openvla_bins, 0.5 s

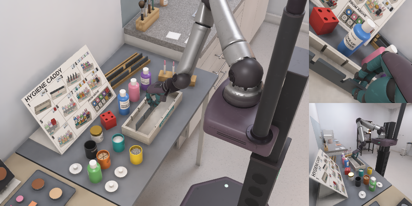R -4 3 1794, -5 65 76, -86 -41 30, 1, tips 15 38 124, 24 54 125, 6 55 125, -10 43 56, -22 42 51. Base. Camera 1357, 0 -71 -71

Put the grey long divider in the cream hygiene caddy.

127 136 134 131 129 127 0 128 128 128 128 128 128 128 128 128 128 128 128 128 128 128 128 128 128
